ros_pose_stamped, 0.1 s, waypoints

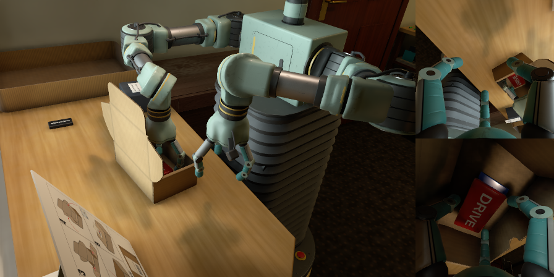R 493 -1 871, 0 0 -100, -100 -1 0, 93, tips 0 -57 147, 46 27 146, -46 27 146. L 462 214 989, 0 -14 -99, 100 -9 1, 89, tips 0 53 147, 45 -26 147, -45 -26 146. Base. Camera 898 682 1482, -54 -64 -55, -79 61 6
right_pose: {position: {x: 0.4932, y: -0.0005, z: 0.8712}, orientation: {x: -0.709, y: 0.705, z: -0.001, w: 0.000}}
right_gripper: {position: 0.0928}
right_thumb: {thumb_x: 0.0000, thumb_y: -0.0572, thumb_z: 0.1466}
right_index: {index_x: 0.0457, index_y: 0.0268, index_z: 0.1462}
right_middle: {middle_x: -0.0457, middle_y: 0.0271, middle_z: 0.1461}
left_pose: {position: {x: 0.4617, y: 0.2137, z: 0.9885}, orientation: {x: 0.737, y: 0.673, z: -0.047, w: 0.051}}
left_gripper: {position: 0.0888}
left_thumb: {thumb_x: 0.0000, thumb_y: 0.0527, thumb_z: 0.1468}
left_index: {index_x: 0.0453, index_y: -0.0264, index_z: 0.1471}
left_middle: {middle_x: -0.0452, middle_y: -0.0259, middle_z: 0.1463}
base: {forward: 0.0000, left: 0.0000, turn_left: 0.000}

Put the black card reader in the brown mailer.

right_pose: {position: {x: 0.4922, y: -0.0003, z: 0.8722}, orientation: {x: -0.709, y: 0.705, z: -0.001, w: 0.000}}
right_gripper: {position: 0.0932}
right_thumb: {thumb_x: 0.0000, thumb_y: -0.0551, thumb_z: 0.1466}
right_index: {index_x: 0.0471, index_y: 0.0274, index_z: 0.1461}
right_middle: {middle_x: -0.0463, middle_y: 0.0275, middle_z: 0.1460}
left_pose: {position: {x: 0.4617, y: 0.2134, z: 0.9887}, orientation: {x: 0.736, y: 0.673, z: -0.047, w: 0.051}}
left_gripper: {position: 0.0886}
left_thumb: {thumb_x: 0.0000, thumb_y: 0.0526, thumb_z: 0.1468}
left_index: {index_x: 0.0449, index_y: -0.0263, index_z: 0.1471}
left_middle: {middle_x: -0.0450, middle_y: -0.0258, middle_z: 0.1462}
base: {forward: 0.0002, left: 0.0005, turn_left: 0.001}
